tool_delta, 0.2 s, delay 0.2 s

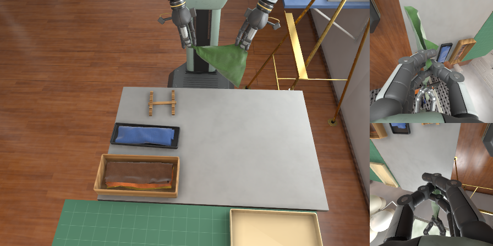R -11 772 889, 23 91 -34, 5 34 94, 0, tips 0 -2 143, 23 -8 143, 0 11 150, -23 -5 143. L 209 770 871, -42 86 -30, -5 -35 -94, 0, tips 0 1 144, 23 1 146, 0 -14 150, -23 -2 146. Base. Camera 1870, -3 84 54, 100 4 0

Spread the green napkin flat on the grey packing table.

R500500500500500500501t500512493i500500500m500480492 L502500499500500500501t500499500i500500501m500511496r500500500 B500500500
